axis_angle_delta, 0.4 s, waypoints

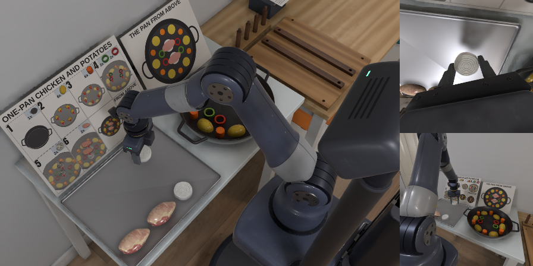R 518 162 930, 0 0 -100, 39 -92 0, 55. Base. Camera -67 578 2072, 36 -43 -83, -75 -66 1

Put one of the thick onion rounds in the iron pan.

position: -0.7 -3.0 2.1; rotation: 0.81 -0.54 -0.22 0.4; gripper: 5.3
base: 0.0 0.0 0.0
